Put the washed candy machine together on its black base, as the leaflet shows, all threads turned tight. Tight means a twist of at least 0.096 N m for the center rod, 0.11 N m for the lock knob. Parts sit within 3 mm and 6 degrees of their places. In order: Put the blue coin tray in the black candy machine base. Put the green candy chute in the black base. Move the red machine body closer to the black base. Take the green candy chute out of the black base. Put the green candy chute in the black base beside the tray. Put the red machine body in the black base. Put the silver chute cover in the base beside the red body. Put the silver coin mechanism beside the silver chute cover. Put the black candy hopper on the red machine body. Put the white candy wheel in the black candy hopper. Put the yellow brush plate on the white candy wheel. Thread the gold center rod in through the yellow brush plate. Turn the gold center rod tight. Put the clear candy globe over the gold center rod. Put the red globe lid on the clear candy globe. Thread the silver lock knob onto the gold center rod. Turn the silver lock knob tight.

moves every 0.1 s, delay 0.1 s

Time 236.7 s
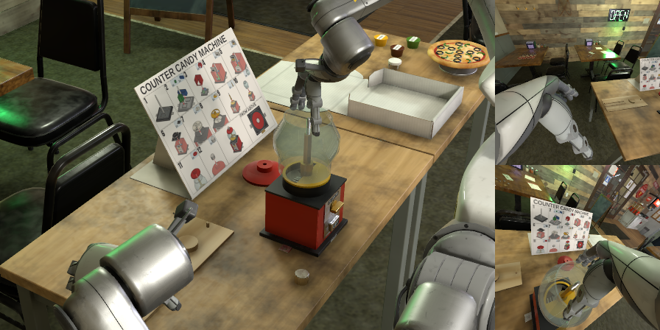C532 R527702609487599497478500597096t509495634i525606636m507608636r489605631e609626630 L459679451522584550591500459104t509510633i525388635m506387635r489387631e512695367

R502501501t496531502
R501503501t496531502r501496500
R502506500t496531502
R502507500t496530502
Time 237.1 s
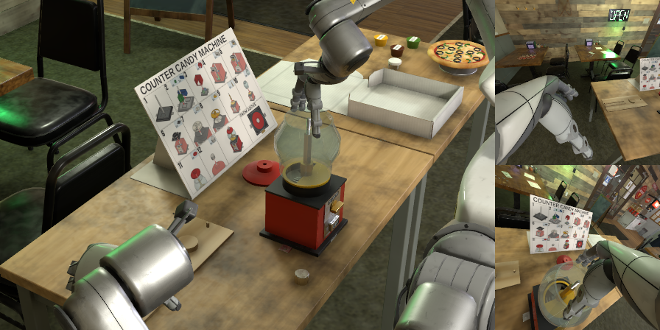C532 R527704609489599498478500597096t509495634i525606636m507608636r489605632e608626630 L459679451522584550591500459104t509510633i525388635m506387635r489387631e512695367

R502508500t496530502r500495501
R501508500t496530502
R501509500t496530502
R501509501t496530502
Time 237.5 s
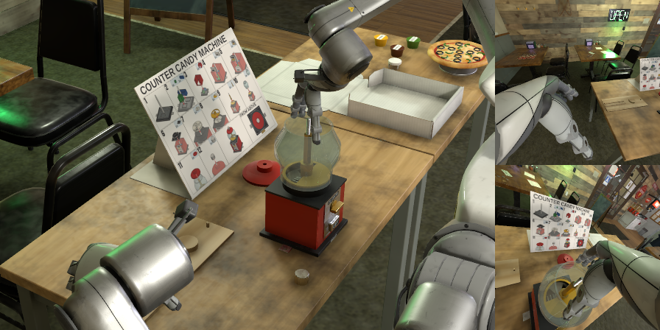C532 R528708609489599498478500597096t509495634i525606636m507608636r489605632e607628631 L459679451522584550591500459104t509510633i525388635m506387635r489387631e512695367

R502508501t496530502r501496500
R502506500t496530502
R502505500t496530502
R501504500t496530502r501495501
